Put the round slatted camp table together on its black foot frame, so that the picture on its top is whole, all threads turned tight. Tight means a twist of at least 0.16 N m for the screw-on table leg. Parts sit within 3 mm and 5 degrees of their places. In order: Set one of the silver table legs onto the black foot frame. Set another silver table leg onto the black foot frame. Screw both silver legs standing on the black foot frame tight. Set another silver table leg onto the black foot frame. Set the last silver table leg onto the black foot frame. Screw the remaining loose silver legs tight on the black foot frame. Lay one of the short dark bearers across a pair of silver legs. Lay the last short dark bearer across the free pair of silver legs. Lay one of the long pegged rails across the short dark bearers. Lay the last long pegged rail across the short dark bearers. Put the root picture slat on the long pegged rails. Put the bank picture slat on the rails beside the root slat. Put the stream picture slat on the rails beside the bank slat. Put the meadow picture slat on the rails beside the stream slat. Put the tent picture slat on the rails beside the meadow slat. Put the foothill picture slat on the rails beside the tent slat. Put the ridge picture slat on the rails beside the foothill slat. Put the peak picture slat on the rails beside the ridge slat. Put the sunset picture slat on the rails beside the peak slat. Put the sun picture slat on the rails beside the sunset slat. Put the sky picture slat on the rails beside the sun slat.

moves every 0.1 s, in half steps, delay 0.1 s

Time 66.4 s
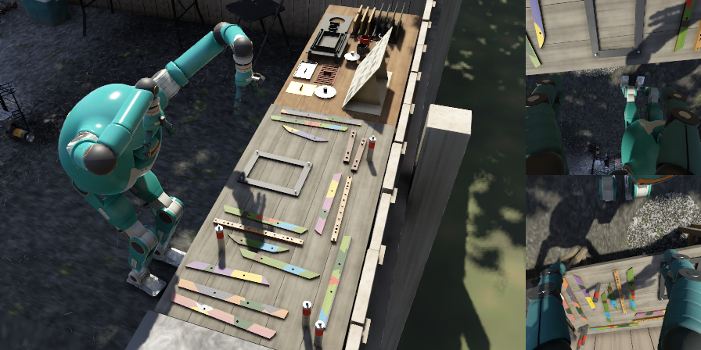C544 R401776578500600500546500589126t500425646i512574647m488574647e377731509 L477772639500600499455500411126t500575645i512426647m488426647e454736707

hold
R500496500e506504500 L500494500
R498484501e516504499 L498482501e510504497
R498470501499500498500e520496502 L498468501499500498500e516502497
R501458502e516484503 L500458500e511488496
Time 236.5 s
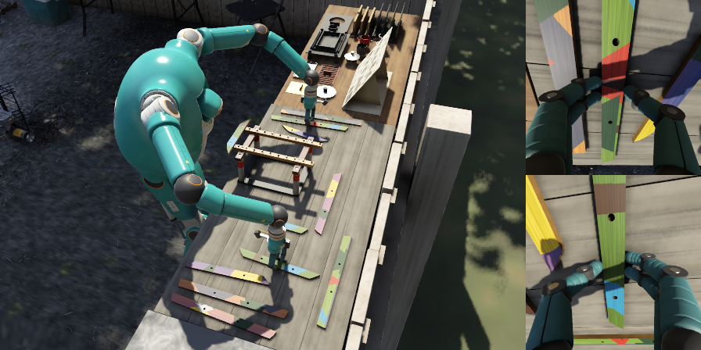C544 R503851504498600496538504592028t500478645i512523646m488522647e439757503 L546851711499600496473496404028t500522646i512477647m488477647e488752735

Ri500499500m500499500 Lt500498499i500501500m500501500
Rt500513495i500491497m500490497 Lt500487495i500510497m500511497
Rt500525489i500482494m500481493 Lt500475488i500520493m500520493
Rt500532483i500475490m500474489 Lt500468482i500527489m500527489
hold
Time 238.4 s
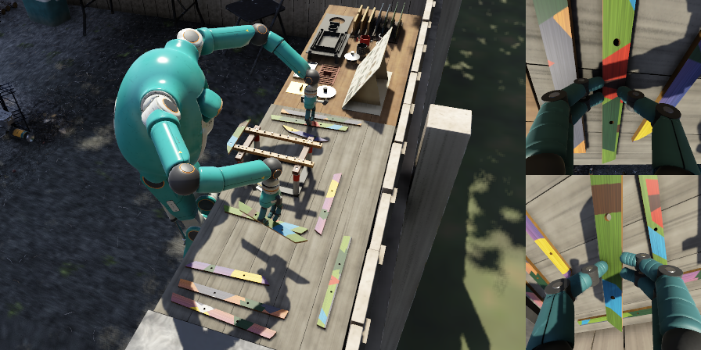C544 R496823533495600493564509576015t500484644i512516645m488516645e438744501 L546850710499600496473495404016t500513643i512481646m488480646e488752735

R478440604498540506500e546496520
R478442602498540506500
R478444604498538506500
R478448606498540506500
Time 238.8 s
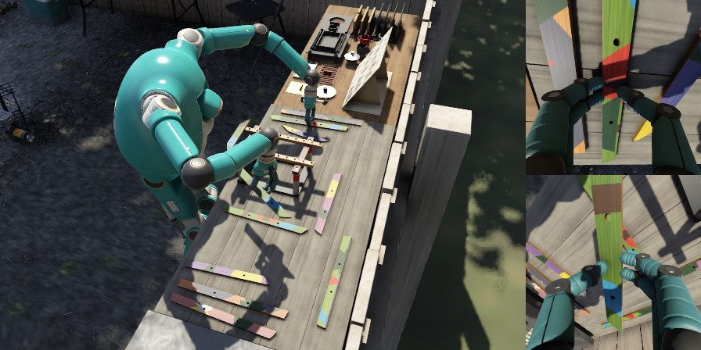C544 R491809556490599493583512554015t500484644i512516645m488516645e448743506 L546850710499600496473495404016t500513643i512481646m488480646e488752735

R479462610498542506500
R477478614498544506500
R475488616500544506500
R475492616500544506500t500529483m500481493e568514569
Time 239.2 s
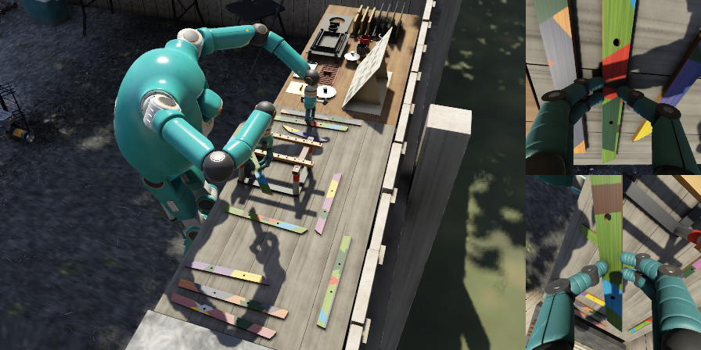C544 R486801580484599495595516525015t500484644i512516645m488516645e463745516 L546850710499600496473495404016t500513643i512481646m488480646e488752735

R475496618501544508500e564512577
R475498618501546508500
R475498616500546506500
R475500614502542506500
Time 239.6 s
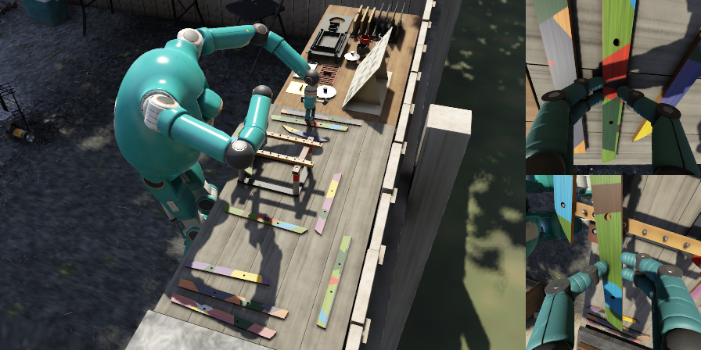C544 R480799607479598501597521492015t500484644i512516645m488516645e478749534 L546850710499600496473495404016t500513643i512481646m488480646e488752735

R476506608502534504500
R482516596502524502500
R489530563502514500500
R494538529t500530482i500481493
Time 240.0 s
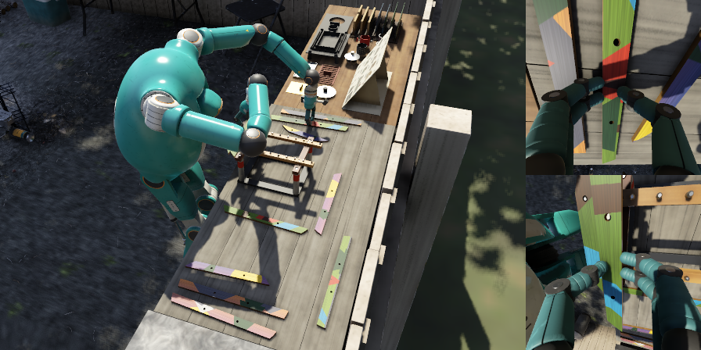C544 R475801630477597508592524468015t500484644i512516645m488516645e486752552 L546850710499600496473495404016t500513643i512481646m488480646e488752735

R499526508
hold
hold
hold
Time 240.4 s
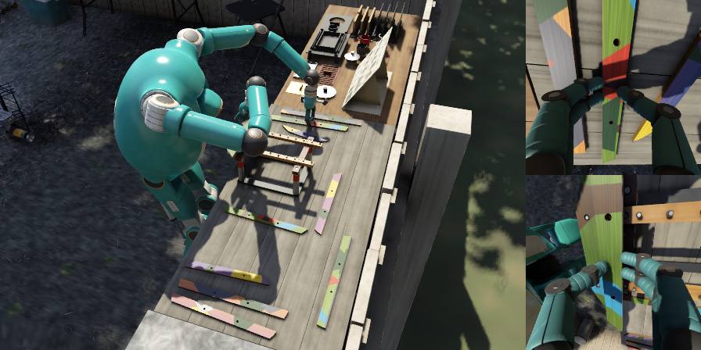C544 R474806634478597509591524466015t500484644i512517645m488517645e487755556 L546850710499600496473495404016t500513643i512481645m488480646e488752735

hold
hold
R502502500
hold
R502500500
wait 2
R500502500
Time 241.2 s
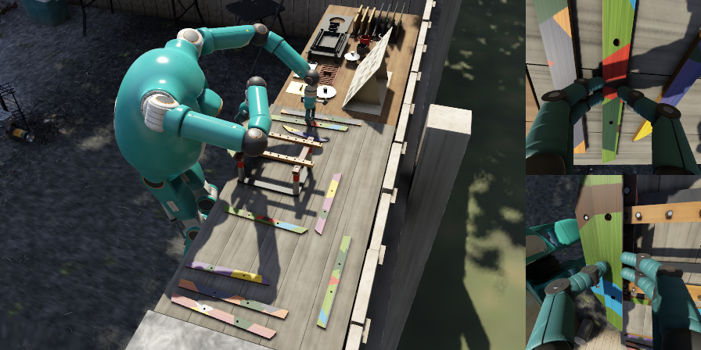C544 R475806634478597509591524466015t500484644i512517645m488517645e486755555 L546850710499600495473495404016t500513643i512481645m488480646e488752735

R498506500500498498500
R498508502
R500508502
R500510500
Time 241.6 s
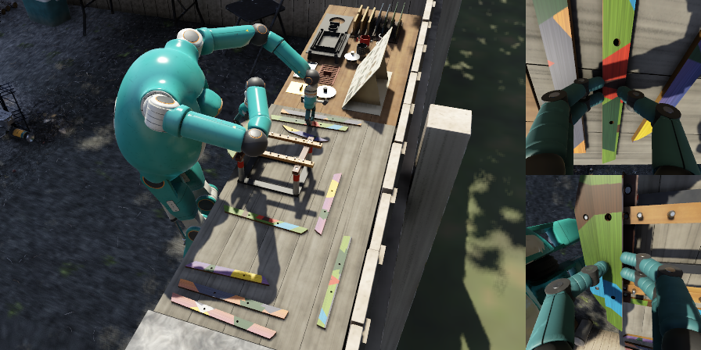C544 R474807635479597509592523467015t500484644i512517645m488517645e486756556 L546850710499600495473495404016t500513643i512481645m488480646e488752735

R500510500
R500510500
R500510500
R500510500
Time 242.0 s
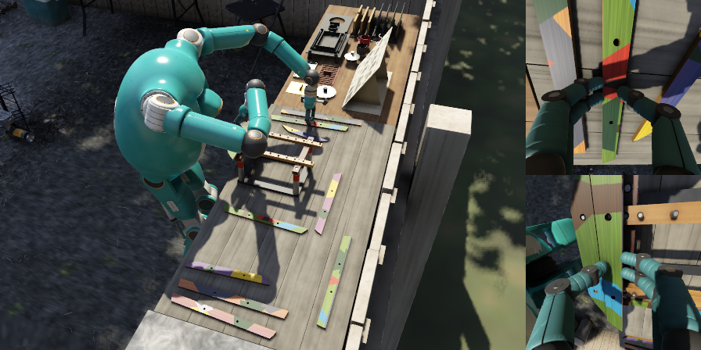C544 R474809634479597509592523467015t500484644i512517645m488517645e486757556 L546850710499600495473495404016t500513643i512481645m488480646e488752735

R502510500
hold
R500502502t500530481m500481493
hold
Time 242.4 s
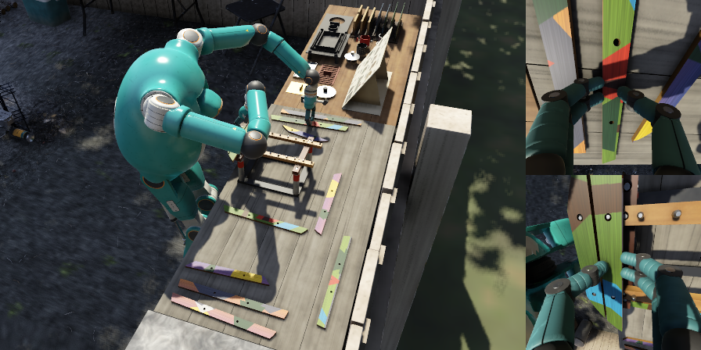C544 R474811634479597509592523467015t500484644i512517645m488517645e486758555 L546850710499600496473495404016t500513643i512481645m488480646e488752735

hold
R502502500t500524487i500485495m500486495
Rt500508497i500495499m500495499
Rt500499500i500501500m500501500
Rt500498500i500502500m500502500
Rt500498500i500502500m500502500
R500502500
R500496500t500496500i500504500m500504500
R500474500t500489501i500507500m500507500
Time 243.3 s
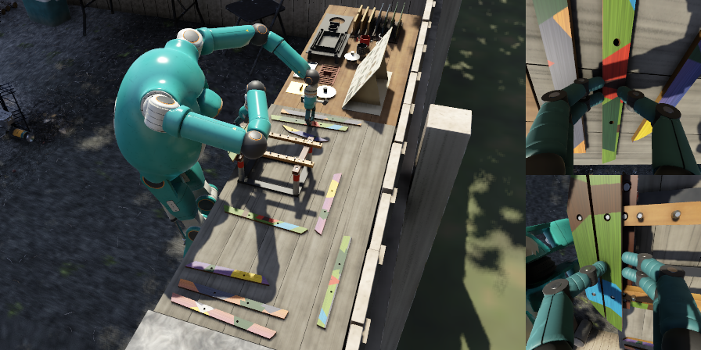C544 R474811634478597509592523467019t500483644i512519646m488519645e486758555 L546850710499600495473495404016t500513643i512481645m488480646e488752735

R502452496500498500500t500489502i500507501m500507501
R508446471500490498500t500493501m500505501
R514454443498478496500m500503501
R519474416498458494500t500499500
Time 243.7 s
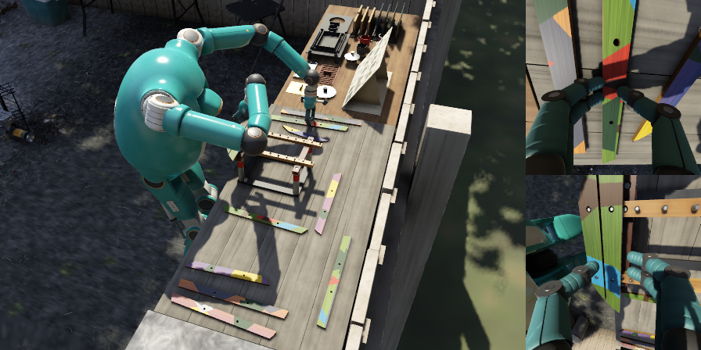C544 R475801630480598508594522472037t500472645i512526646m488526646e486753553 L546850710499600495473495404016t500513643i512481645m488480646e488752735

R524494396499438492500i500501500
R525506388499430490500
R527510387499428490500
R526524394501432490500
